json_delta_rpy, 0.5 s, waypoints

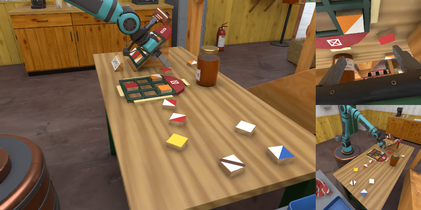R 763 357 83, 53 33 -78, -52 85 0, 99. Camera 815 -597 404, -6 87 -49, 100 7 0

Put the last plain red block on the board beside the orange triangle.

{"arm": {"position": {"x": 8.1, "y": 36.1, "z": -17.5}, "rotation": {"roll": 1.4, "pitch": -2.1, "yaw": 13.4}}}
